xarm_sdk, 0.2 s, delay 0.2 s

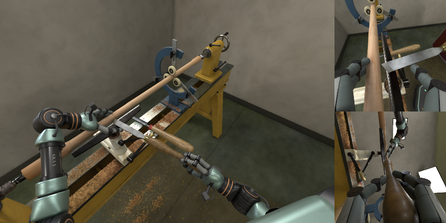R 371 -165 1116, 75 64 14, -9 -11 99, 12, tips 0 -15 143, 12 12 144, -12 16 146. L 617 71 1141, 31 -72 -62, -93 -35 -7, 92, tips 0 54 145, 12 -52 146, -12 -58 146. Base. Head -17 46. Camera 129 -24 1659, 66 -21 -72, -29 -96 0
right.set_servo_cartesian([370.5, -165.2, 1115.8, 82.2, -1.5, 130.8])
right.set_gripper_position(80)
right.move_thumb(0.0, -14.9, 143.3)
right.move_index(11.5, 12.4, 144.3)
right.move_middle(-11.5, 15.6, 145.9)
left.set_servo_cartesian([617.5, 71.1, 1140.6, -173.9, -51.7, -74.2])
left.set_gripper_position(619)
left.move_thumb(0.0, 53.8, 145.3)
left.move_index(11.5, -51.7, 146.4)
left.move_middle(-11.5, -58.4, 145.5)
base.move(0.0, 0.0, 0.0)
head.move(-17.1, 45.9)

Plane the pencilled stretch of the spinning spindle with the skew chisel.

right.set_servo_cartesian([371.1, -165.4, 1116.0, 82.2, -1.5, 130.8])
right.set_gripper_position(3)
right.move_thumb(0.0, 5.8, 133.5)
right.move_index(11.5, -1.6, 138.3)
right.move_middle(-11.5, -3.4, 137.5)
left.set_servo_cartesian([615.5, 69.4, 1134.2, -176.6, -51.4, -72.4])
left.set_gripper_position(517)
left.move_thumb(0.0, 53.7, 145.4)
left.move_index(11.5, -50.8, 147.7)
left.move_middle(-11.5, -41.3, 147.8)
base.move(0.1, 0.1, 0.0)
